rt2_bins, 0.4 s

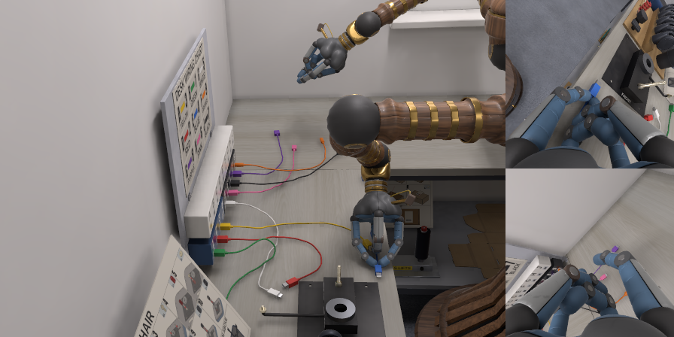R 702 -466 244, 78 5 -63, -63 -4 -78, 0, tips 0 27 137, 22 0 179, 0 -26 94, -23 1 179. L 444 242 15, -4 73 -68, -3 68 73, 0, tips 0 -27 137, 10 0 176, 0 26 94, -11 0 176. Base. Camera 508 1443 962, 17 -85 -49, -98 -17 -6

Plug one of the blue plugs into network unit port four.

0 128 128 128 128 128 128 255 128 128 128 128 128 128 128 128 128 128 128 128 135 125 152 129 129 120 255 128 128 128 127 127 127 128 128 128 129 127 127 128 128 128
